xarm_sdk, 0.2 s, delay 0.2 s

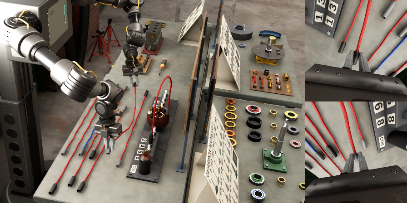R 458 -285 86, 12 -10 -99, 98 -15 13, 15. L 444 284 82, 16 4 -99, -96 -24 -16, 17. Base. Camera 810 -1589 1219, -11 83 -55, 98 18 7
right.set_servo_cartesian([458.2, -285.0, 85.8, 172.5, 4.4, 80.6])
right.set_gripper_position(115)
left.set_servo_cartesian([443.5, 284.5, 82.3, -170.6, -0.2, -76.2])
left.set_gripper_position(134)
base.move(0.0, 0.0, 0.0)

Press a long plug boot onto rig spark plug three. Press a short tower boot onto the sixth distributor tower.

right.set_servo_cartesian([466.6, -252.0, 128.5, 167.0, -17.2, 69.9])
right.set_gripper_position(2)
left.set_servo_cartesian([456.8, 295.6, 120.7, -163.7, -21.8, -64.2])
left.set_gripper_position(0)
base.move(0.1, 0.0, 0.0)
